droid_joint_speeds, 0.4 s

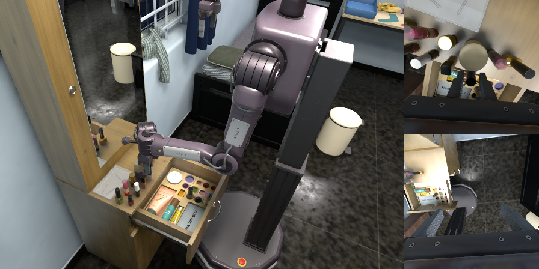R joints 153 44 -130 123 -76 40 158, 391 -209 1242, 0 0 -100, 0 -100 0, 110. L joints 0 7 6 85 -58 -82 66, 421 237 795, 0 0 -100, 24 -97 0, 28. Torso joints 853. Base. Camera -35 886 1730, 25 -69 -68, -91 -41 8

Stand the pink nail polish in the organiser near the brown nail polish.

[0.00, 0.00, 0.00, 0.00, 0.00, 0.00, 0.00, 0.00, 0.00, 0.00, 0.00, 0.00, 0.00, 0.00, 0.00, 0.87, 0.000, 0.000, 0.000, 0.000]
